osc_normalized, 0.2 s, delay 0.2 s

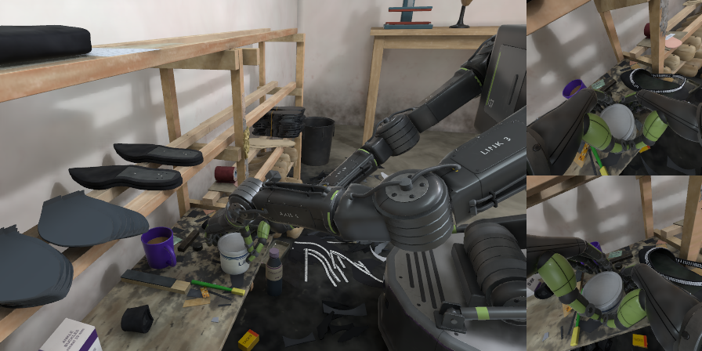R 629 162 340, 37 72 -58, 89 -46 -1, 65, tips 15 9 124, 21 89 125, 3 88 125, -12 83 122, -27 85 109. L 632 171 375, -9 -25 -96, -94 35 0, 76, tips 15 -4 126, 21 -95 126, 4 -96 125, -13 -91 121, -28 -93 108. Camera 366 800 871, 27 -87 -42, -96 -29 -1

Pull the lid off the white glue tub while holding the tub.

[0.000, 0.000, 0.000, 0.000, 0.000, 0.000, -0.03, 0.000, 0.000, 0.000, 0.000, 0.000, 0.000, 0.005, 0.009, -0.001, 0.000, 0.000, 0.000, 0.000, 0.000, 0.000, -0.003, -0.003, 0.056, 0.000, 0.000, 0.000, -0.27, 0.000, 0.000, 0.000, 0.000, 0.000, 0.000, 0.000, 0.000, 0.000, 0.000, 0.000, 0.000, 0.000, 0.000, 0.000]
